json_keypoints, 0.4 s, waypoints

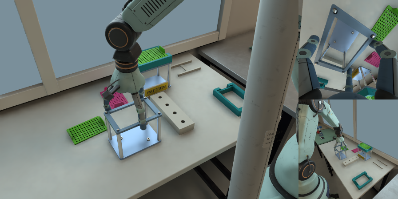R 287 355 122, 2 1 -100, 96 27 2, 126, tips 0 -83 144, 54 35 149, -54 36 148. Base. Camera -291 432 634, 75 -18 -64, -25 -97 -2
{"arm": {"points": [284.9, 353.5, 241.8, 217.0, 335.5, 120.0, 357.8, 374.8, 123.6], "thumb": [0.0, -83.4, 144.4], "index": [54.2, 35.2, 148.7], "middle": [-54.1, 36.3, 148.4]}, "base": [0.0, 0.0, 0.000]}

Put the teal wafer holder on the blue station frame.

{"arm": {"points": [284.8, 353.5, 241.9, 209.3, 333.4, 120.0, 365.4, 377.0, 124.0], "thumb": [0.0, -83.4, 145.9], "index": [70.7, 41.0, 146.7], "middle": [-70.8, 41.7, 146.5]}}
